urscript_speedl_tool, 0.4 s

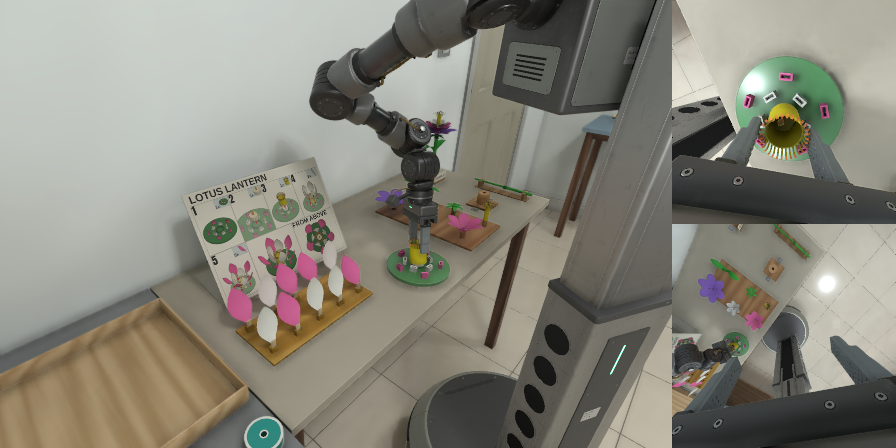R 558 10 1091, 0 100 0, 99 0 11, 110. L 221 554 880, 5 98 -21, -24 21 95, 56. Base. Camera 623, 0 49 87, 100 0 0

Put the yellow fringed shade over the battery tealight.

speedl(in_tool([0.000, 0.000, 0.000, 0.00, 0.00, 0.00]), a=5) # right
rq_move(0) # right
speedl(in_tool([0.001, -0.004, 0.005, -0.03, -0.01, 0.00]), a=5) # left
rq_move(131) # left
set_base([0.000, 0.000, 0.000])
